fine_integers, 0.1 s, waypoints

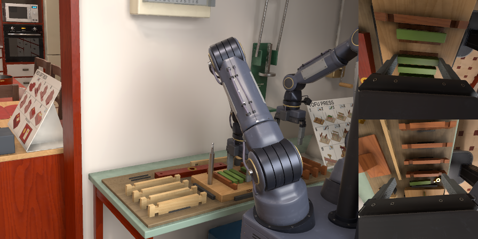R 434 -266 953, 0 0 -100, -100 -4 0, 110. L 413 -4 857, 0 -1 -100, -100 1 0, 95. Base. Camera -591 919 1402, 81 -53 -25, -53 -84 5
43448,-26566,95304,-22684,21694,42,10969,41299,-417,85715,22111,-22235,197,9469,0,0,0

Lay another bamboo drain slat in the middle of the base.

43480,-26523,95309,-22687,21698,38,10969,41265,-334,85725,22179,-22305,37,10569,10,36,4
